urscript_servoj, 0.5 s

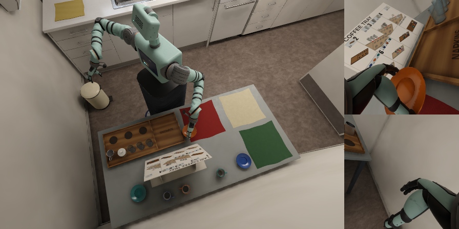R joints 30 84 -34 134 73 -81 87, 398 -294 1061, 0 1 -100, 100 0 0, 72, tips 13 -3 105, 18 81 105, 3 82 106. L joints -47 0 36 135 48 -67 20, 109 471 896, 3 3 -100, -79 -62 -4, 81, tips 13 21 97, 18 -96 100, 4 -93 104. Torso joints 354. Base. Camera 431 667 2066, -25 -31 -92, -75 66 -2
servoj([0.5307, 1.4602, -0.5973, 2.3428, 1.2718, -1.4062, 1.5101]) # right
rq_move(28) # right
set_thumb([0.013, -0.003, 0.105]) # right
set_index([0.018, 0.081, 0.105]) # right
set_middle([0.003, 0.082, 0.106]) # right
servoj([-0.8284, 0.0079, 0.6348, 2.3550, 0.8417, -1.1663, 0.3496]) # left
rq_move(0) # left
set_thumb([0.013, 0.021, 0.097]) # left
set_index([0.018, -0.096, 0.100]) # left
set_middle([0.004, -0.093, 0.104]) # left
set_torso([0.354])
set_base([0.000, 0.000, 0.0000])

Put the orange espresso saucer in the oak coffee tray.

servoj([0.5298, 1.4595, -0.5978, 2.3421, 1.2706, -1.4054, 1.5096]) # right
rq_move(27) # right
servoj([-0.7850, 0.1618, 0.3664, 2.4135, 0.5972, -1.2203, 0.6506]) # left
set_thumb([0.011, 0.019, 0.098]) # left
set_index([0.017, -0.081, 0.104]) # left
set_middle([0.004, -0.084, 0.105]) # left
